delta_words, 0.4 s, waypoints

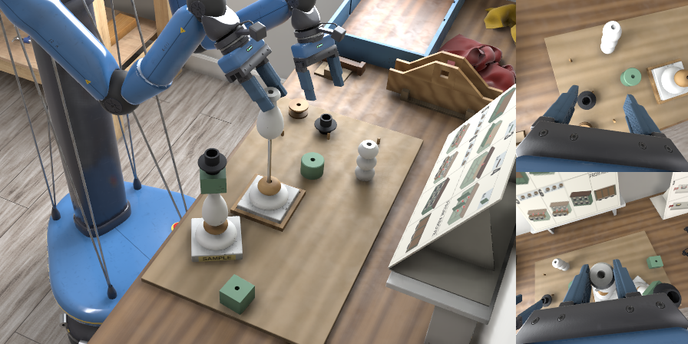R 33 911 1130, 57 74 -37, -54 -1 -84, 39. L 164 1090 1391, 28 89 -36, -79 0 -61, 78. Base. Camera 1267, 0 70 71, 100 -1 0

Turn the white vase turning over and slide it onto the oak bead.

R right 1 down 5 away 35 tipaway 0 close 10 L left 1 away 1 tipaway 0 B500500500
